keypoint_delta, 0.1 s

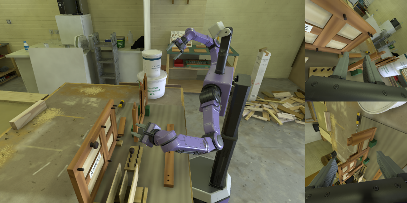R 149 407 1427, -69 67 -27, 63 74 23, 94. L -75 554 670, -66 30 69, 45 -58 68, 35. Base. Camera 866, 0 51 86, 100 0 0

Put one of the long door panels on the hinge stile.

R500500500497497500503504502 L503504502475520474497524467
